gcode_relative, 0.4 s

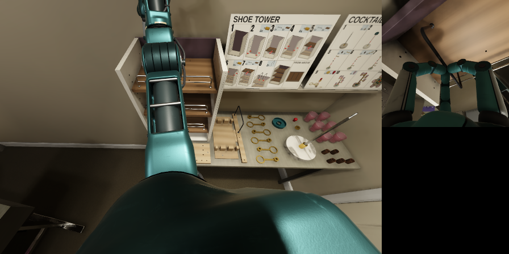R 669 -129 535, -3 0 -100, -99 -11 3, 2, tips 0 -7 136, 11 7 137, -6 4 137. Base. Head -23 56. Camera 96 -28 779, 52 -22 -83, -39 -92 0

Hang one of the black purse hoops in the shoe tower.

G91 G1 X0.1 Y0.0 Z-2.4 A0.0 B0.0 C0.0 S0.5
